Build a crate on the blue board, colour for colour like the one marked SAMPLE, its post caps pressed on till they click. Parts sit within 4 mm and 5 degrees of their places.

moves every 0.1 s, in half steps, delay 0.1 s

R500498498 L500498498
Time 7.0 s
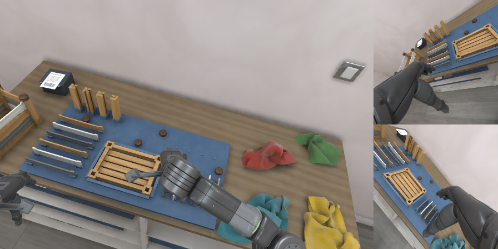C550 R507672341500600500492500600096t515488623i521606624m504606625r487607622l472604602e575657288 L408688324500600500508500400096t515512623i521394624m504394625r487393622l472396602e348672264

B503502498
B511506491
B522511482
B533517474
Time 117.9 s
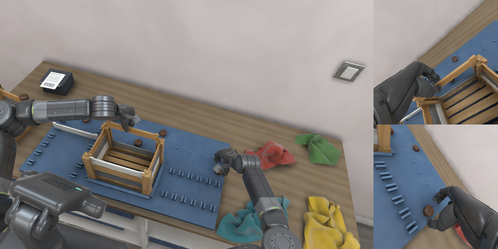C550 R567736388500600500474500596052t515513624i523580625m507580625r490540566l478539560e581670290 L468701406501600495468496405002t515462625i524445625m507446625r490457556l478458551e381665377

hold
L497500499
L499514498
L499530498499500498500
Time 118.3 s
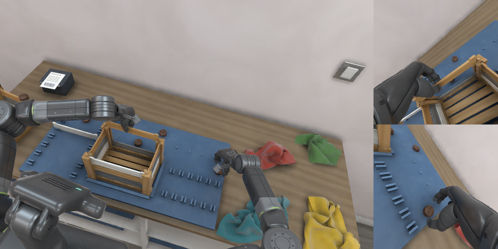C550 R567736388500600500474500596052t515513624i523580625m507580625r490540566l478539560e581670290 L468702406501600495468496405002t515462625i524445625m506446625r490457556l478458551e381665377

L499548496
L497558497
L497564499e497528503
L497560499
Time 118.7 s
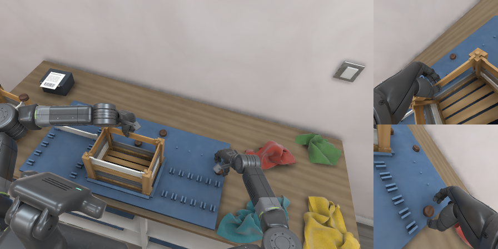C550 R567736388500600500474500596052t515513624i523580625m507580625r490540566l478539560e581670290 L468711406501600495468495405002t515462625i524445625m506446625r490457556l478458551e380670378

L497546499
L497532499
L497514499
hold
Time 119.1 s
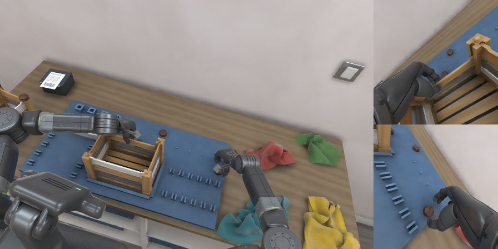C550 R567736388500600500474500596052t515513624i523580625m507580625r490540566l478539560e581670290 L468722406501600495468495405002t515462625i524445625m506446625r490457556l478458551e379675379

hold
R497512499t500505500i500495500m500495500 Lt500494498i499502499m500504498
R497528499 Lt500501500i500501500m500501500
R497530499t500505500i500495500m500495500 L497496499i500499500m500499500
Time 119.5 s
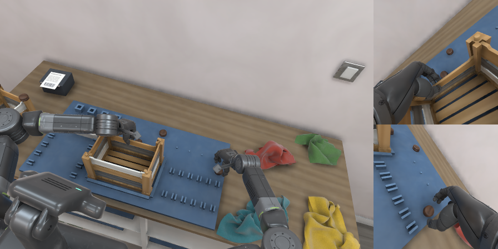C550 R567737388500600500474500596050t515514624i523579625m507579625r490540566l478539560e581670290 L468723406501600495468496405002t515462625i524444625m507446625r490457556l478458551e379676379

R497520499t500504500i500495500m500495500 L497494499t500501500i500498500m500498500
R497508497t500504500i500495500m500495500 L497478499t500501500i500497500m500497500
R497502497t500504500i500495500m500495500 L497456499t500502500i500497500m500497500
R497498497500502500500t500504500i500495500m500495500 L499430498t500508499i500492500m500492500r500502504l500501501
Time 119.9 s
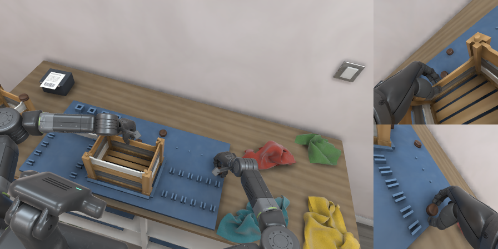C550 R567742389500600500474500596037t515520624i523572625m507572625r490540566l478539560e581672291 L468721406501600495468496405006t515464625i524442625m507444625r490457556l478458551e379675379

Rt500504500i500495500m500495500 L495412498t500508499m500492500r500501503l501503503e504454494
R497496499t500501500i500495500m500495500 L474404506r500502507l501502505e489448489
Rt500502500i500499500m500499500 L448408516501498502500t500502500r500500504
Rt500508499i500498499m499499499r500500498l501500499 L416442526r500500504l500500502
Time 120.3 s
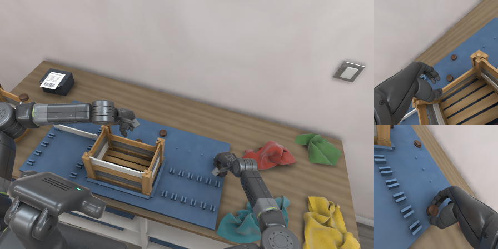C550 R567743388500600500474500597031t515522625i523568626m507568625r490540566l478539560e581672291 L467707406501600495468496405020t515471625i524435625m507436625r490458559l478460553e378666377

Rt501513497i500496498m499497498r500500497l501500497 L393476533502498499500r500500502l500500502
R497494499 L381498535504496499500r500500502
R497486499t501512497i499493498m500494498r500500497l501500497 L381500535503496501500l500500502e411514464
R499470498t501511498r500500497l501500498 L381498535503496501500r500501501l500500502
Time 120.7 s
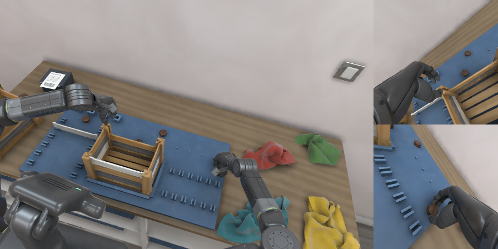C550 R566742388500600500474500597028t515524624i524568625m506568625r490540564l479539557e581672291 L446697413501600497470497405022t515472625i524435625m507435625r490459564l478461558e362666372

R499454498l501500498 L381498535503498501500r500501501
R497430499r500500497l500500498 L383504537503498501500r500501501
R498408501 L385512536503496501500
R497390499i499493499r500501497l500500498e495466493 L395538532503496501500r500500501e445522457
